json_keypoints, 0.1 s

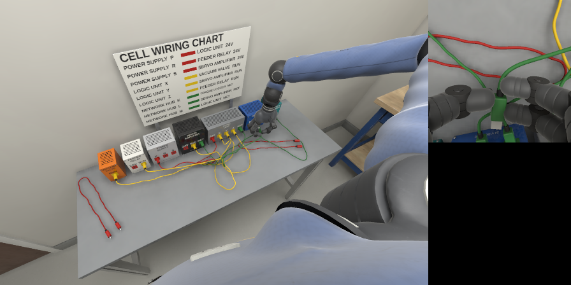R 602 -551 79, 0 2 -100, 29 96 2, 6, tips 0 -16 158, 15 10 160, -15 15 160. Base. Head -26 52. Camera 123 -42 829, 56 -27 -79, -44 -90 0
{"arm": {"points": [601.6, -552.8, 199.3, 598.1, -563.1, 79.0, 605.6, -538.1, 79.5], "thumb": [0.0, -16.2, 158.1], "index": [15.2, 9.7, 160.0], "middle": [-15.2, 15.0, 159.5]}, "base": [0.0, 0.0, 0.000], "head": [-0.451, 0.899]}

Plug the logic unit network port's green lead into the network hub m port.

{"arm": {"points": [612.2, -582.7, 193.4, 608.2, -587.1, 73.1, 611.9, -567.4, 73.9], "thumb": [0.0, -5.4, 151.3], "index": [15.2, 0.1, 154.4], "middle": [-15.2, 6.4, 154.7]}, "head": [-0.452, 0.899]}
